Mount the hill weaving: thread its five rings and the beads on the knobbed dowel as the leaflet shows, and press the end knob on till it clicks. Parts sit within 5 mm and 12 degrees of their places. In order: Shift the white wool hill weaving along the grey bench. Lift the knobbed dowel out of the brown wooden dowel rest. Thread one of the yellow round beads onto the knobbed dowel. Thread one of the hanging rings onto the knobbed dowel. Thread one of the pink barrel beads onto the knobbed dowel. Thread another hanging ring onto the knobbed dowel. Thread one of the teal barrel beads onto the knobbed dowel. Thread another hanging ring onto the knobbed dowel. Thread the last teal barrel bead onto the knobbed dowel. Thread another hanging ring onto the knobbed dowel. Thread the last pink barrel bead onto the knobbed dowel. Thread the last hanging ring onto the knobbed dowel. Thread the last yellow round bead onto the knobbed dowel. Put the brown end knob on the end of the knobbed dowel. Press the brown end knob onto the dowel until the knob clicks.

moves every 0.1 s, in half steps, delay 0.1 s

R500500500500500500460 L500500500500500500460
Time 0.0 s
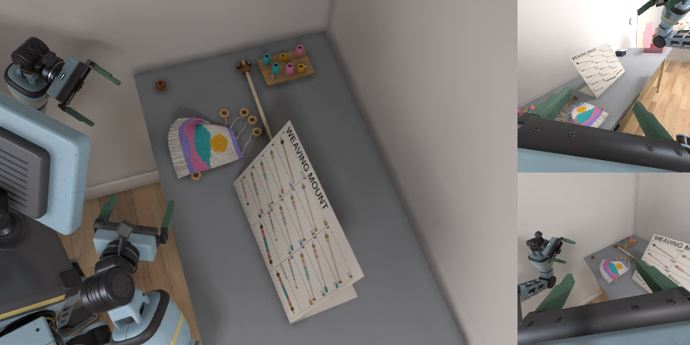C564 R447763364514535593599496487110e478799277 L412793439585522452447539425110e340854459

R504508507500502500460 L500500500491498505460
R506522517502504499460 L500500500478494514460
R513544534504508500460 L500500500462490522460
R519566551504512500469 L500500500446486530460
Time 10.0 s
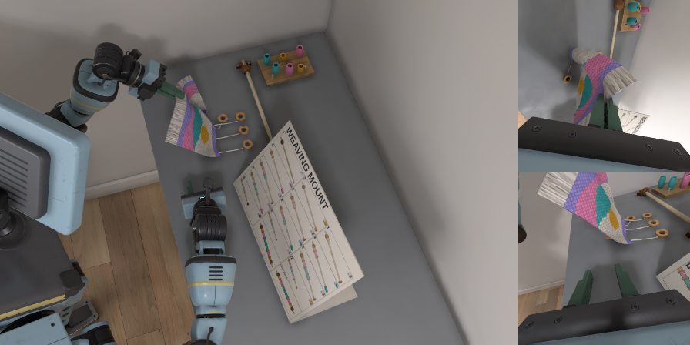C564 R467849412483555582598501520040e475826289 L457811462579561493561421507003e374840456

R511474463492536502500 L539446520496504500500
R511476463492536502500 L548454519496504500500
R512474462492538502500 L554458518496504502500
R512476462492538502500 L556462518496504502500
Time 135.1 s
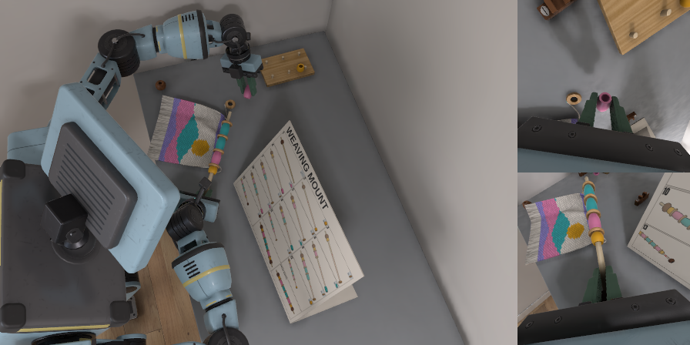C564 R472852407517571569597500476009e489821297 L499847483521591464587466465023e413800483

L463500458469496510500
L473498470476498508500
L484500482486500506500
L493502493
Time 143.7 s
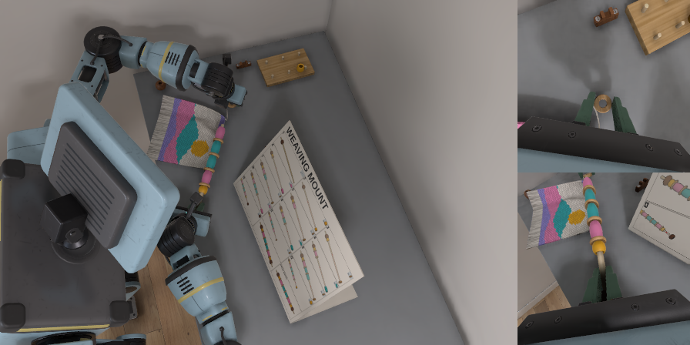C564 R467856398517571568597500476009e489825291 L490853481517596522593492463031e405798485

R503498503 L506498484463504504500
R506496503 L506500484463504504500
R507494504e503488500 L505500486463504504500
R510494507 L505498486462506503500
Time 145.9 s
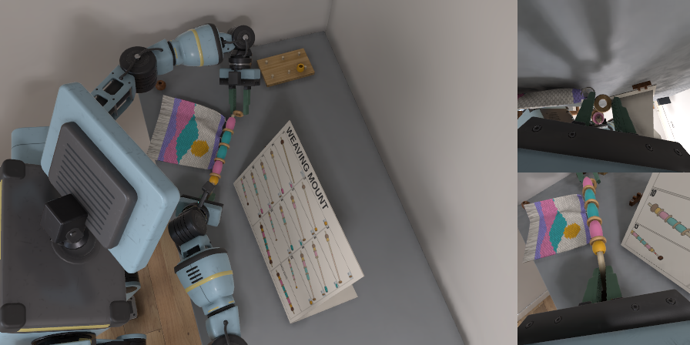C564 R474851404517571568597500476009e490820293 L495849469500561421590466474031e427808477

L494484497
L490474493
L488468489
L490474488
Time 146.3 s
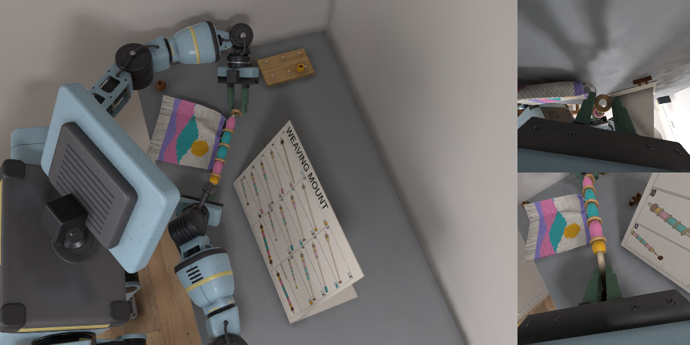C564 R474851404517571568597500476009e490820293 L493844467500561421590466474031e422806479

L491484486
L494494483499500501500
L495500479
L493504466
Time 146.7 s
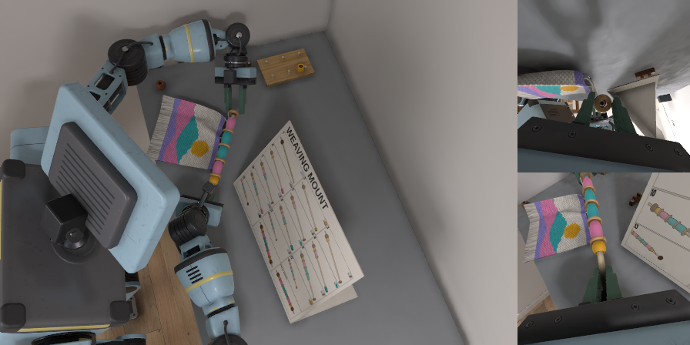C564 R474851404517571568597500476009e490820293 L491842464500561421590466474031e419806481

L490504458
L490502464
L493502475e489492506
L498502487
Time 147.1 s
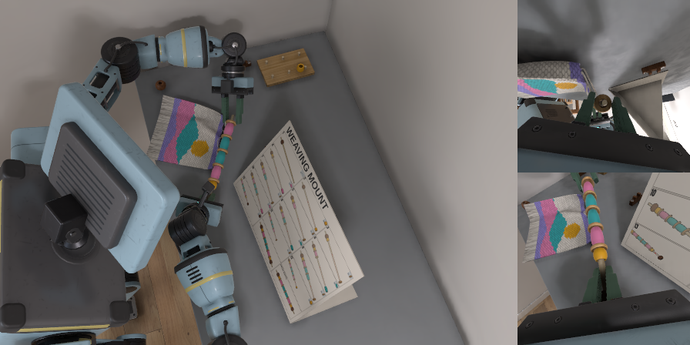C564 R474851404517571568597500476009e490820293 L489843456500561421591466474031e414805483

L498500496
hold
L500500500
hold
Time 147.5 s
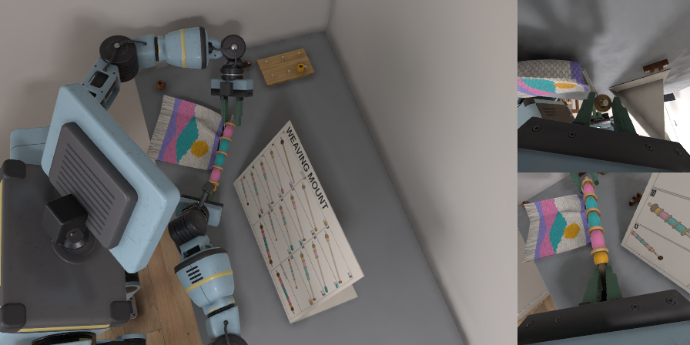C564 R474851404517571568597500476009e490820293 L489843455500561421591466474031e414805483

hold
L500500500500500500510
hold
L500498503
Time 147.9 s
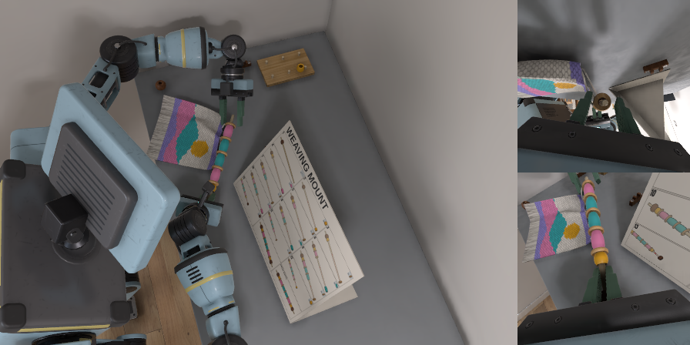C564 R474851404517571568597500476009e490820293 L489843455500561421591466474041e414805483

L500492511
L502484524501500499500
L510482536510500495492
L517486543518502492500
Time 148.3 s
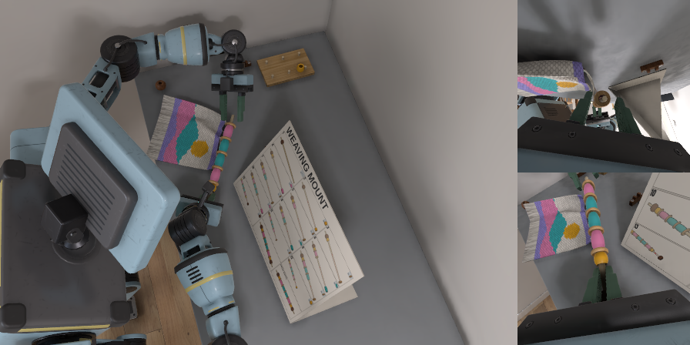C564 R474851404517571568597500476009e490820293 L490840461501563423590466473035e415804482

L526496540525502490500
L533506538531502487500
L537510537535502486500
L538510538536502484500
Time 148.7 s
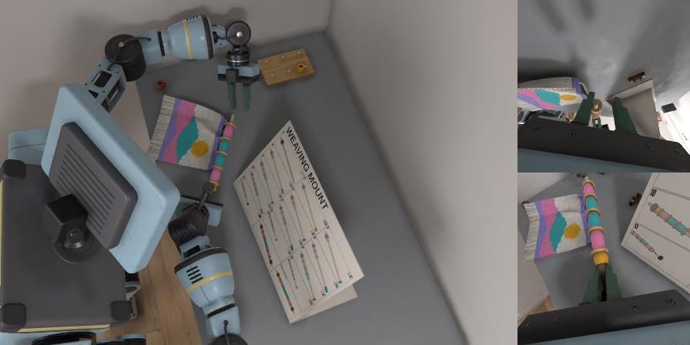C564 R474851404517571568597500476009e490820293 L497841469507578438586464464033e420801481

L537508540536502484500
L537508540536502484500
L537508540535502486500
L538508538535502486500
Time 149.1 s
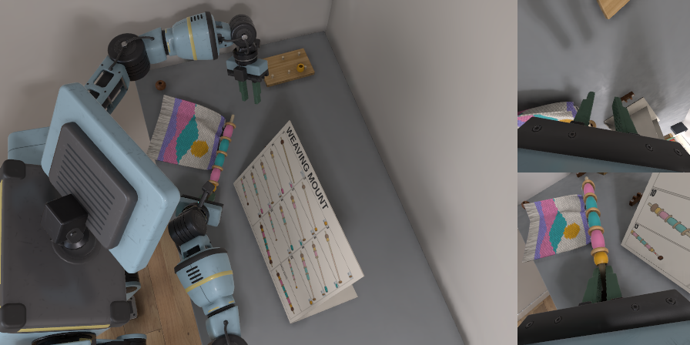C564 R474851404517571568597500476009e490820293 L505843478516591461582466453033e422798479

L538506538536502484500
L537506540536502484500
L538504541536502484500
L538504538535502486500
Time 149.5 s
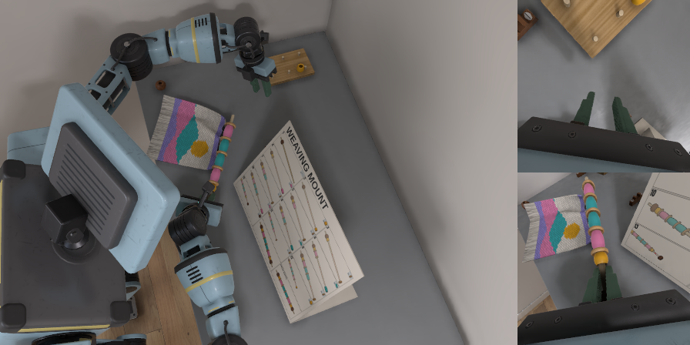C564 R474851404517571568597500476009e490820293 L513844486525595483577470445033e424797479

L538504538535500486500
L537502540536500484500
L537502540536502484500
L538502538535502486500
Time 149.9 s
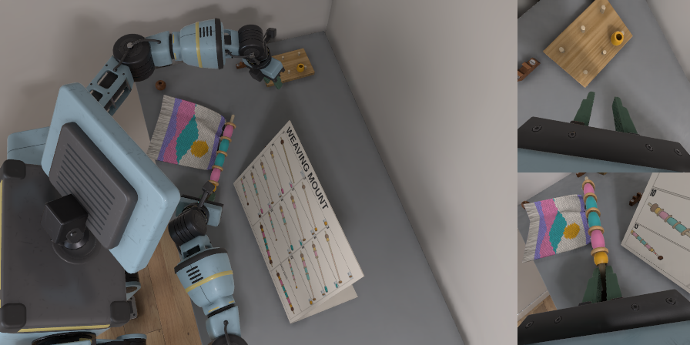C564 R474851404517571568597500476009e490820293 L523844495537592511573478436033e426797477

L538502538535502486500
L538500538536502484500e510500495
L537500537536502484500e511496494
L537498537536502484500e512502492
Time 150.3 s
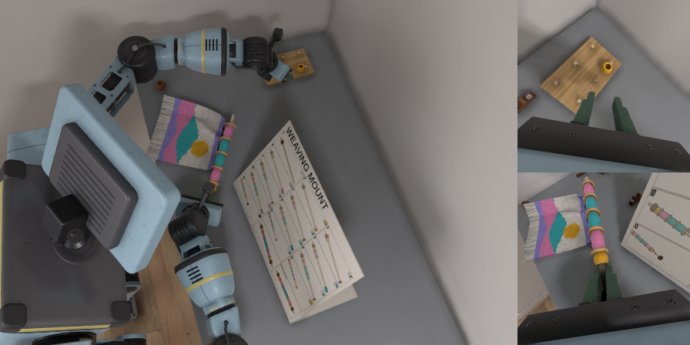C564 R474851404517571568597500476009e490820293 L530845502546583532571487431033e428797476

L538498538536502484500
L535502535533502487500
L528498529526502489500
L519498520519502491500
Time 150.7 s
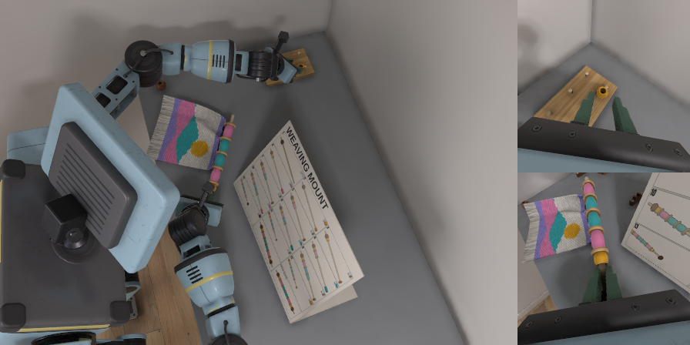C564 R474851404517571568597500476009e490820293 L538844510555567550569498428033e432799474

L510500512511500494500
hold
L500498500
hold
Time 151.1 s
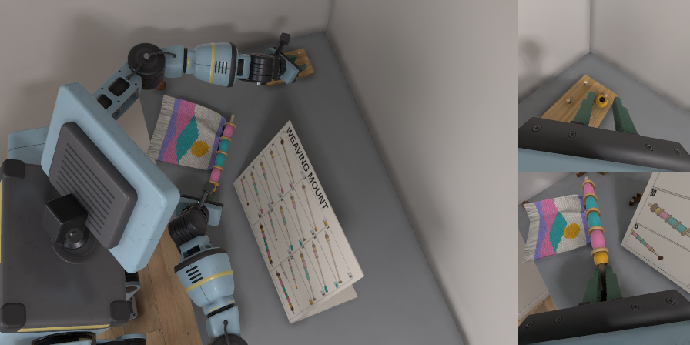C564 R474851404517571568597500476009e490820293 L540844513557561554569500428033e433800473

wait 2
L503506503
L504514504
L507522507
L510528509
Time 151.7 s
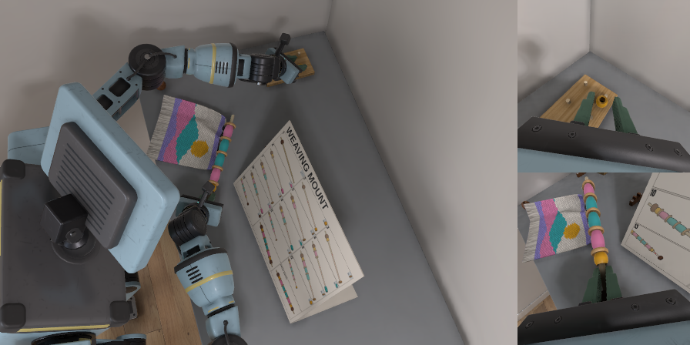C564 R474851404517571568597500476009e490820293 L541846513557561554569500428033e434801473

L510530509
L509524508
L506516505
L503508503
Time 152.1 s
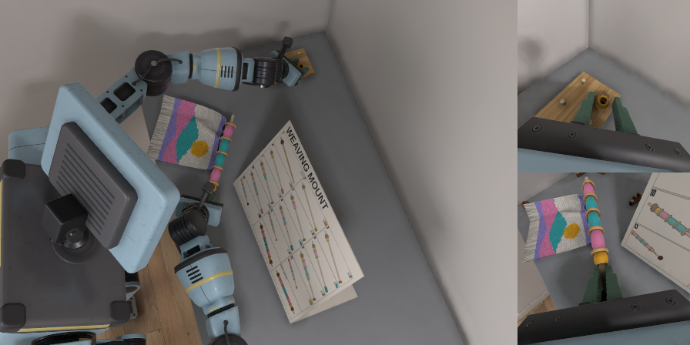C564 R474851404517571568597500476009e490820293 L543852515557562554569500428033e438804470

L501504501
hold
hold
L499500499500500500467
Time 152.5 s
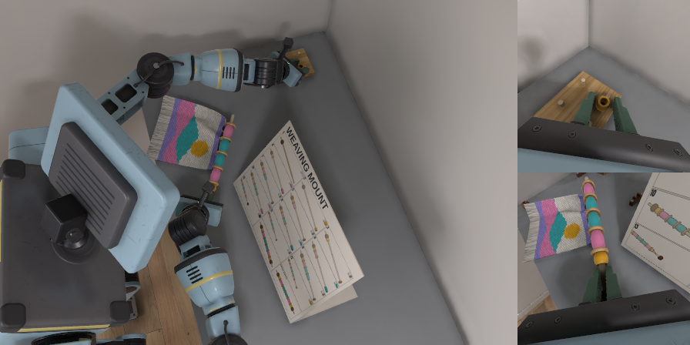C564 R474851404517571568597500476009e490820293 L543853516557561554569500428033e438805470

hold
hold
hold
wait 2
L500492500
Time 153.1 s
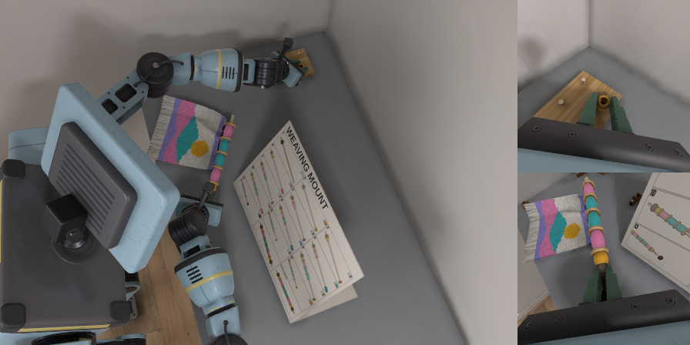C564 R474851404517571568597500476009e490820293 L543853515557561554569500428023e438805470

L500480500
L497468497497500500500
L493462493493500502500
L481470485483498506500
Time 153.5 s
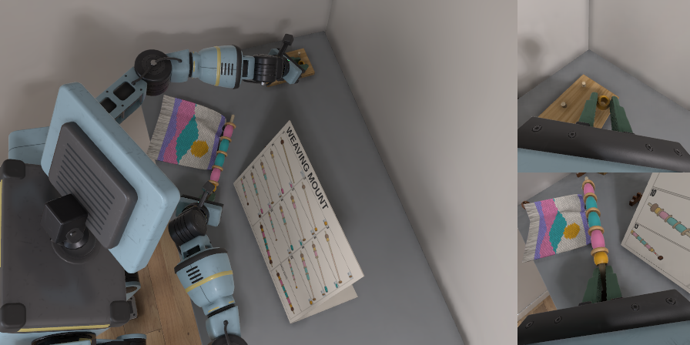C564 R474851404517571568597500476009e490820293 L543847515557563553569499427023e436802471

L469486474475496510500
L462498465468496511500
L459504462465496511500
L456506459464496513500
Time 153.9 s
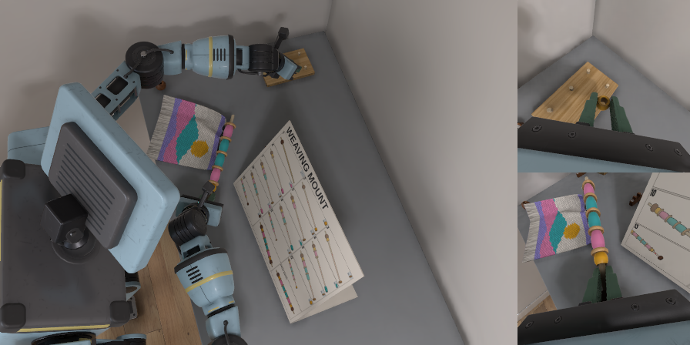C564 R474851404517571568597500476009e490820293 L535845508550577539571488431023e431799475

L456508459464496513500
L455508461464496513500e478488512
L456506459462496514500e483490509
L456504459462496514500
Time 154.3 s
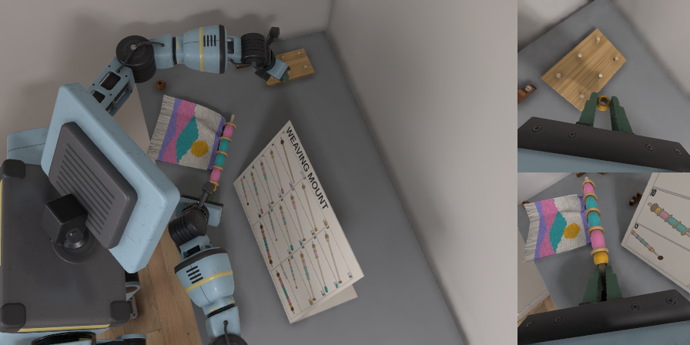C564 R474851404517571568597500476009e490820293 L526846500542588520574478437023e427797477

L456504459464496513500
L454504458464496513500
L454504458464496513500
L457502458464496513500
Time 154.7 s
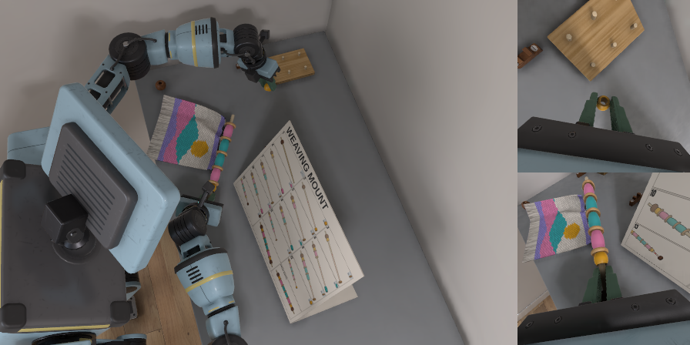C564 R474851404517571568597500476009e490820293 L515847490532594492579469447023e421798480

L457502458464494513500
L456502459464494513500
L456500459461496513500
L456498459462496511500
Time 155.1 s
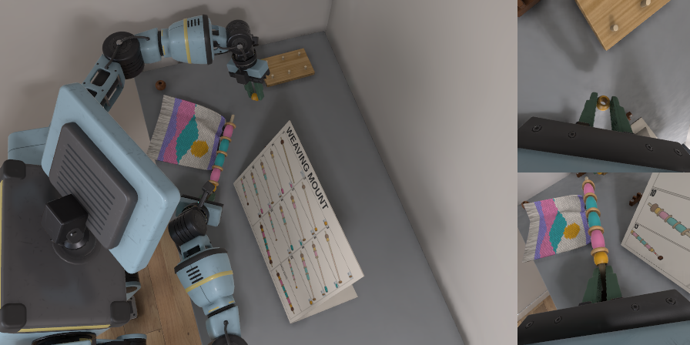C564 R474851404517571568597500476009e490820293 L506847482525592471583464458023e418799481

L457500461464496513500
L462498462467496513500
L466498466471498511500
L475498477478498507500
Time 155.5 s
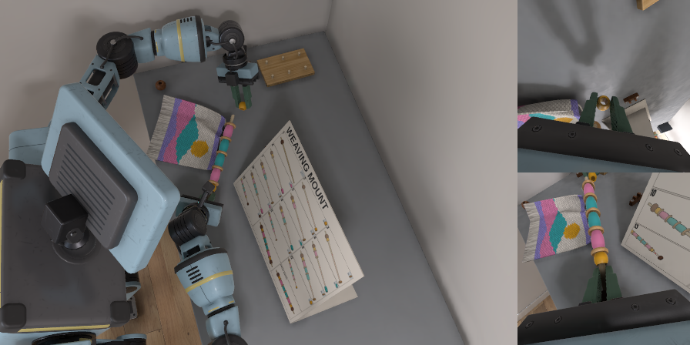C564 R474851404517571568597500476009e490820293 L496847472517582446588463471023e412802483

L484500485486498503500
L493500493
L499500499499500501500
hold
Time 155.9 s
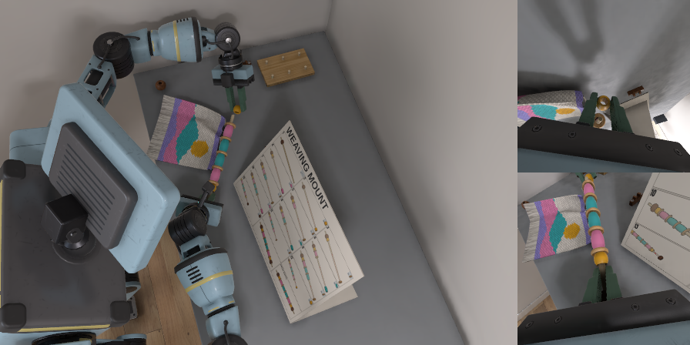C564 R474851404517571568597500476009e490820293 L494846470516579441589462474023e410803484

L500500500
hold
L499496499
L497490494
L494482492
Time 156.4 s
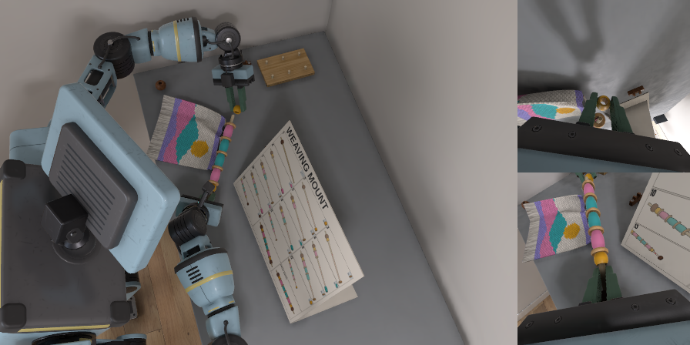C564 R474851404517571568597500476009e490820293 L494846470516579441589463474023e410803484

L492478488
L492484485
L492490482497500500500
L494496480
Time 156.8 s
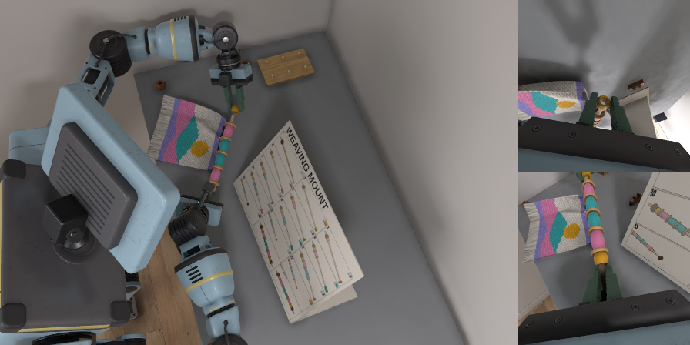C564 R474851404517571568597500476009e490820293 L492842467516579441589463474023e408802484

L495502476
L493504469
L491502465
L493502472
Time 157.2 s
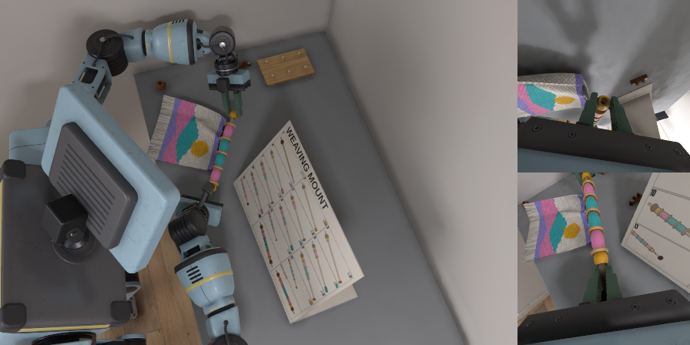C564 R474851404517571568597500476009e490820293 L491842462516578440589463474023e406802485

L495502482
L498500490e494492500
hold
hold
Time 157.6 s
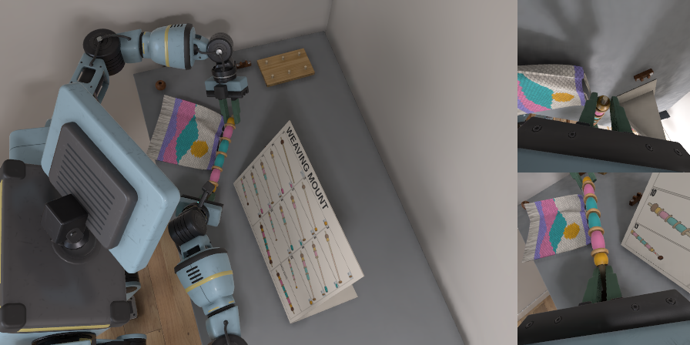C564 R474851404517571568597500476009e490820293 L490842457516578440589462475023e404801485

hold
hold
hold
hold
L500500500500500500518
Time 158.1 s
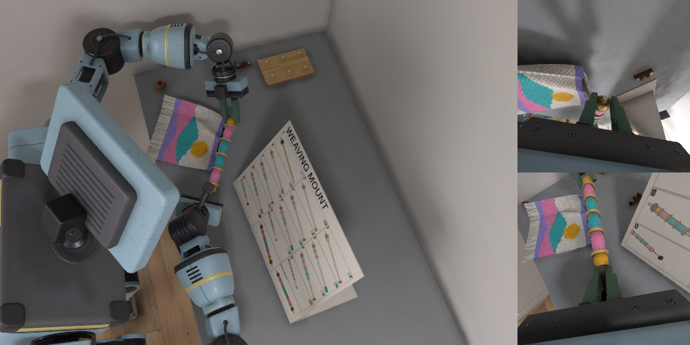C564 R474851404517571568597500476009e490820293 L490843457516578440589463475023e404801485

hold
hold
hold
L499496501
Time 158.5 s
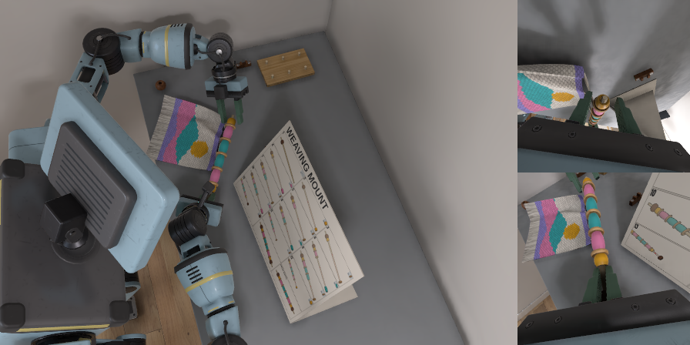C564 R474851404517571568597500476009e490820293 L490843457516578440589463475041e404801485

L499488507
L498476514
L494462521
L493458526
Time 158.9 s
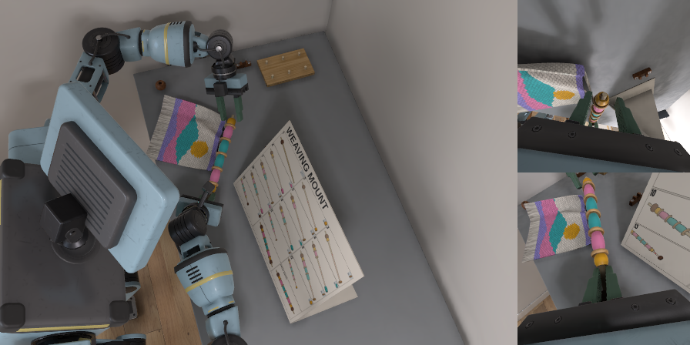C564 R474851404517571568597500476009e490820293 L489840459516578440589463474041e404800485

L495466520
L498480511
L499490504
hold
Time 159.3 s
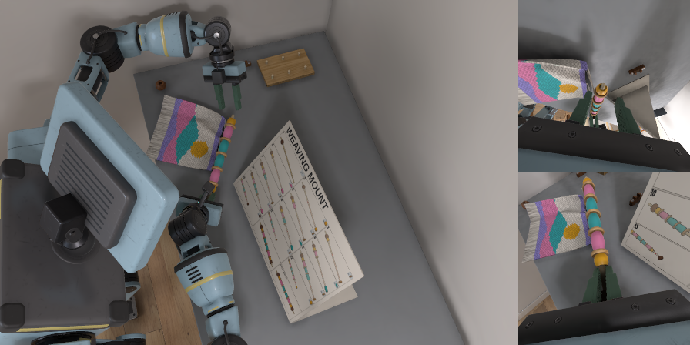C564 R474851404517571568597500476009e490820293 L488832463516578440589463475041e404799485

hold
hold
R503500500 L504500498 B500500501
R506500497500502500500 L510500498500502500500 B499498504
R510500495 L515500495500504500500 B498497507
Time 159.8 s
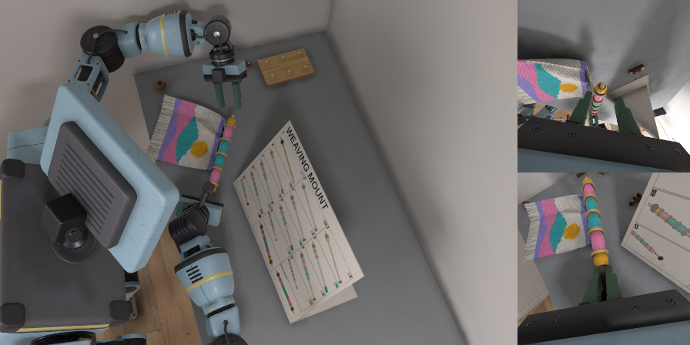C564 R474851404517571568597500476009e490820293 L488832464516578440589463475041e404799485

R514498494501504501500 L521500489500504500500 B497496510
R517498494501506501500 L528500491500504500500 B497495513
R518500493500506500500 L534502491500506500500 B496494515
R523500491500508500500 L538500487501508499500 B496493517
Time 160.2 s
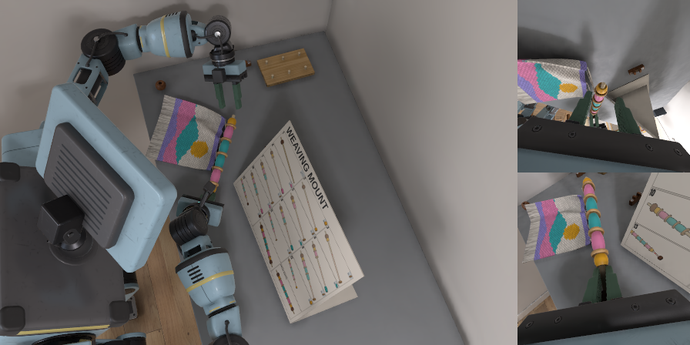C564 R474851404517571568597500476009e491820293 L488832464516578440589463475041e405799483

R524498490501508499500 L540500486501508499500 B496492519
R526498489501508499500 L543500486500508500500 B495491521
R527500488500508500500 L546500484501508501500 B494491522
R527500489500510500500 L545500484501508501500 B495491522
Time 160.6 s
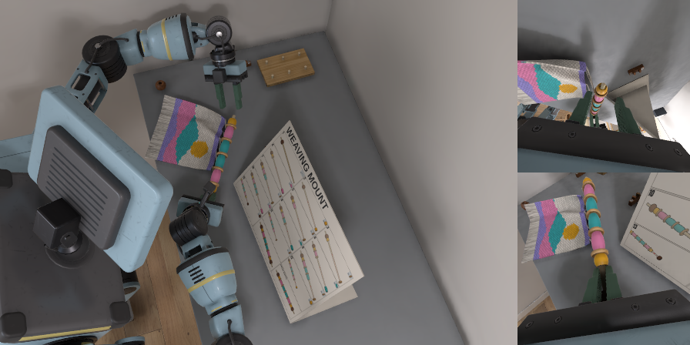C564 R475851404517571568597500476009e492820294 L489832463515578440589463474041e406799477

R526498490500510500500 L545500484500508500500 B495491522
R528500490500508500500e505494488 L547502484500508500500 B495491521
R528500490502508499500e506494485 L545500486502510499500e558490473 B495491521
R525498490502508499500 L540500486502508499500 B495492520
